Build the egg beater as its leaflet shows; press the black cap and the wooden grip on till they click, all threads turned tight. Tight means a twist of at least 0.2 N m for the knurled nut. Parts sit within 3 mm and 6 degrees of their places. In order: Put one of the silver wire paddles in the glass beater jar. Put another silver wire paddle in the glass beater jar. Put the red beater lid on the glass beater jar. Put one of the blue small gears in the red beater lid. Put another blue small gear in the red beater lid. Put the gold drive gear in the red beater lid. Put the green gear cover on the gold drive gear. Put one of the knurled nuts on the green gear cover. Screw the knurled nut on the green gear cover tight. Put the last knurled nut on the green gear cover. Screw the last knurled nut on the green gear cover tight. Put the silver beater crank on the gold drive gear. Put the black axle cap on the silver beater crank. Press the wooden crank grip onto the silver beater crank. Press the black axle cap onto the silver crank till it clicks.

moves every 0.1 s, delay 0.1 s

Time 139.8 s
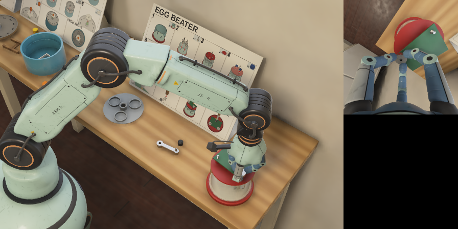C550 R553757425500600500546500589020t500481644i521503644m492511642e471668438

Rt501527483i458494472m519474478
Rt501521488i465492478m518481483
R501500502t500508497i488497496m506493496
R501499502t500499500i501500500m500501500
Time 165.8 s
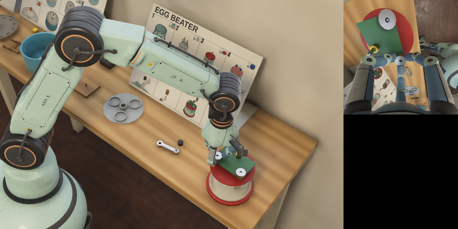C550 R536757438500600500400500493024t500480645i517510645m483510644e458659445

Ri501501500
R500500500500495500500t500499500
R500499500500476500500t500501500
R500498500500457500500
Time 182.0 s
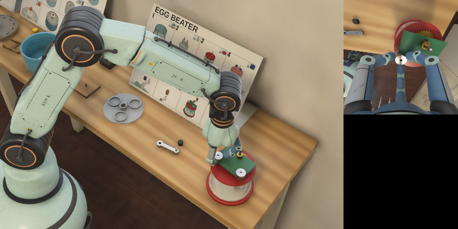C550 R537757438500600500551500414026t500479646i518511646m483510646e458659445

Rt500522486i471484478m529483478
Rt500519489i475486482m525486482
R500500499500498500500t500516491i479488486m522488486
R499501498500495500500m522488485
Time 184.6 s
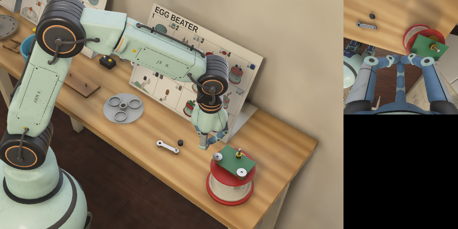C550 R525749447501600500567499426018t500481645i514508644m486508644e445653448

R462516533500489501500
R463521532500489501500m498501501
R465524531500490501500
R467528529501490500500
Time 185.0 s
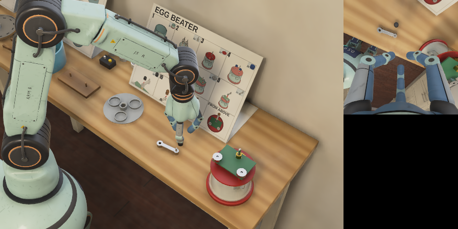C550 R510757459501600499577499436030t500477647i520512646m480512646e437651450

R469532527501490500500
R474534523500491501500
R480535518500492501500
R488529510501495500500
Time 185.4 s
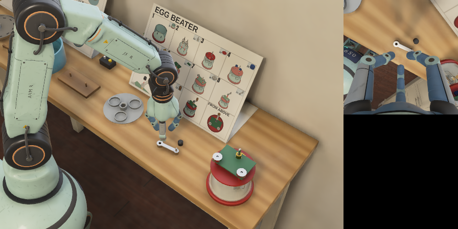C550 R498771470500600499585499448031t500477647i520512646m480512646e435650453

R494521504
R498511501
hold
hold
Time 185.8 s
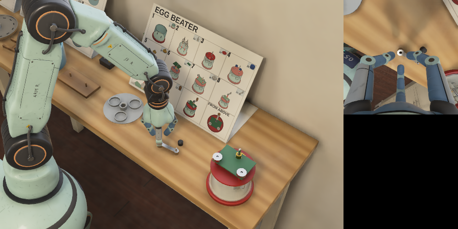C550 R495779472501600500587499451031t500477647i520512646m480512646e439652455

hold
R501500500
hold
R500500500
hold
R500501500500499500500
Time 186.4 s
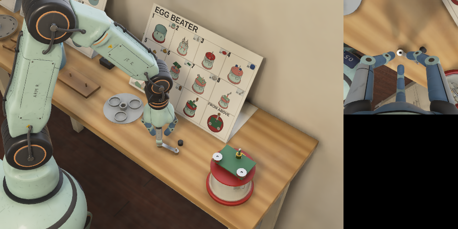C550 R495779472501600500587500451031t500477647i520512646m480512646e439652455

R500509500500494500500
R499517499500490500500
R500520499500491500500
R500517500t500506500i495497500m505497500
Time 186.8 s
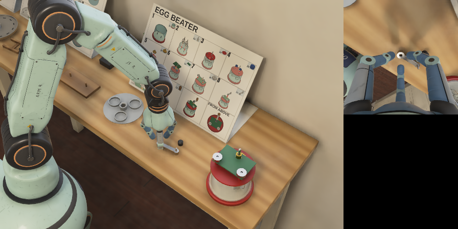C550 R495784472500600500591500459031t500477647i520512646m480512646e442653456

R499512500500498500500t500504499i498498499m503498499
R500506500t500509496i489494495m511494495
R500502500t500505500i496498500m504498500
Rt500502501i498499501m502499501
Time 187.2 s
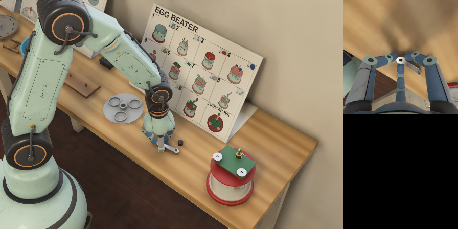C550 R495788472500600500593500462017t500483645i514508644m486508644e446656458

Rt500500501i499499500m502499500
Rt500508495i488493492m512493492
Rt500516490i479487485m521488485
Rt500517490i478488485m521488485
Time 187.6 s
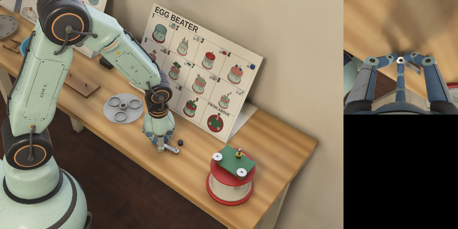C550 R495788472500600500593500462014t500485645i513508645m487507644e446656458

Rt500515491
Rm520490487
R500498500i479487486
R501490499t500514492
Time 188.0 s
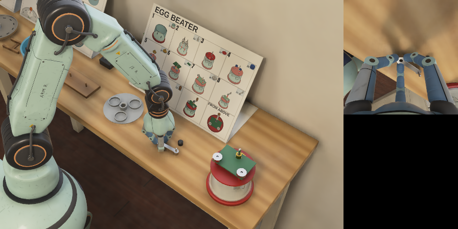C550 R495788472500600500593500462013t500486644i513508644m488506644e446655458

R504481497500498500500
R511470493500489500500
R520461488500479500500
R527459484500473500500
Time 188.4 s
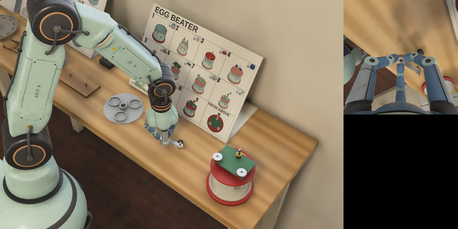C550 R499778469501600500596499473013t500486644i513508644m488506644e441653455

R532460481500471500500
R535462479500471499500
R536465479500472499500
R537466478500472499500i479487485m520491487
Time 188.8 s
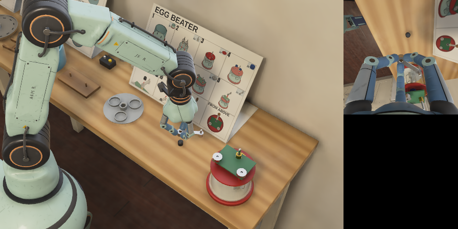C550 R515758460501600502598498522013t500486644i513508644m488507644e440652451

R538468477500472499500
R539470477500471499500
R541471476500471499500
R542475476500471499500
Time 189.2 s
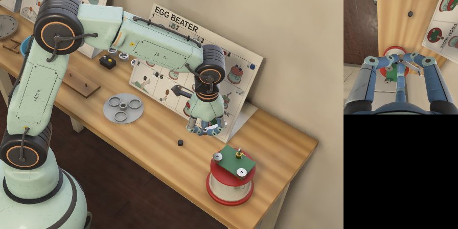C550 R530746451501600503582497557013t500486644i513508644m488507644e446654449

R541480476500472498500
R538489477499478498500
R531499481499485499500
R519509489500492499500
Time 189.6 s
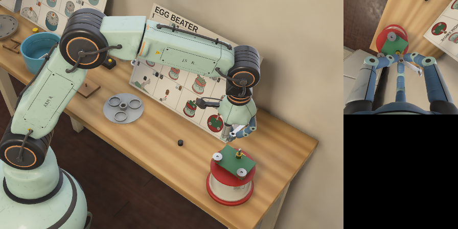C550 R547739441501600503556496583013t500486644i513508644m488507644e460660444

R508514496500497499500
R502509499
hold
Rm520492488
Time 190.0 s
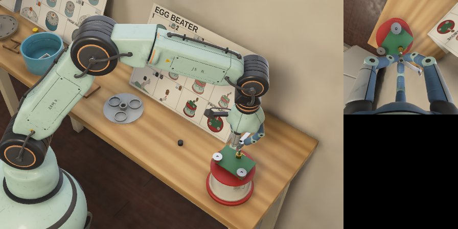C550 R551743439502600504552496586013t500486644i513508644m488507644e465664443

hold
hold
R500507500501501500500
R500513500502501500500
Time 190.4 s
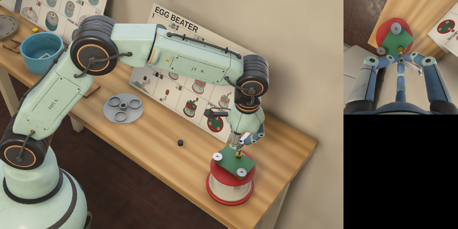C550 R551744439502600504552496585013t500486644i513508644m488507644e466664443

R501515500
R501513500501500500500
R500513500
R500513500
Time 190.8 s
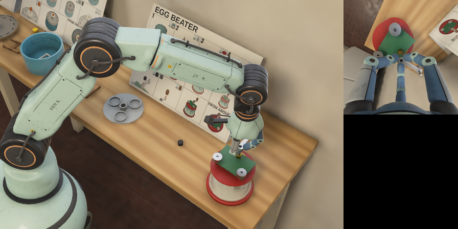C550 R552750439502600506552494585013t500486644i513508644m488507644e467665443

R499512500
R499510500
R500506500
Rt500513493i478487484
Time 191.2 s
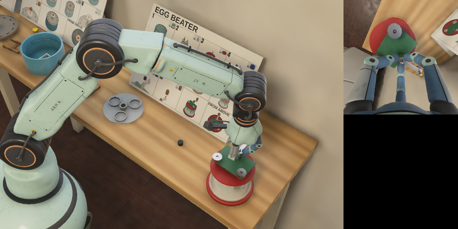C550 R551754439502600506552494585013t500486644i513508644m488507644e468666443

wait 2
R500500500t500507497i488493493m511495495
Rt500501500i499500500m501500500
Rt500498500i502501500m498501500
R500500500t500497500i503502500m497502500
hold
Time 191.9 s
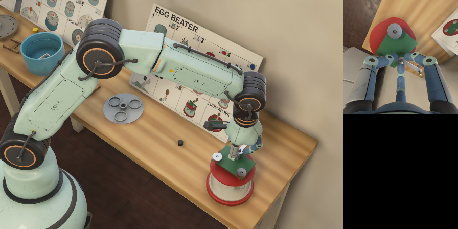C550 R551754439502600506552494585018t500484644i516509645m486509644e468666443

Rt500498500
Rt500498500m498501500
Rt500496501i502501501m497501501
Rt500495502i503502502m496502502
Rm496502502
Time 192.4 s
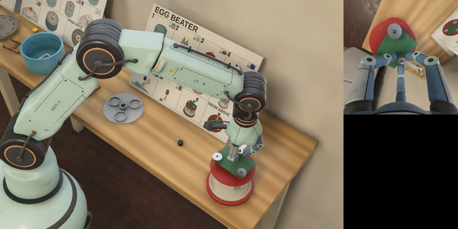C550 R551754439502600506552494585025t500479645i518511645m483510645e468666443

Rt500497501i502501501
Ri502501500
R500498500t500501500i499499500m501499500
R500490499t500501500i500499500m500499500
R499482500
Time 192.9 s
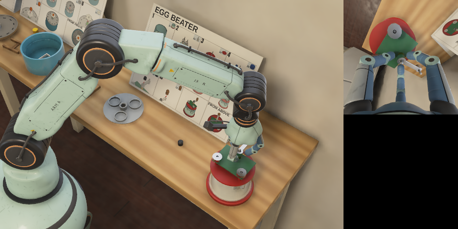C550 R551754439502600506552494585030t500477646i520512646m480512646e468666443

R493479505500500501500
R485481511
R475490521499500500500
R466502530498500500500
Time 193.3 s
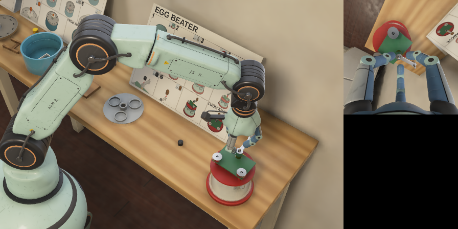C550 R547745442501600505553495585029t500478646i520511646m480511646e460661445

R463512534
R463519533499500501500
R464524531499500501500
R466527531499501501500
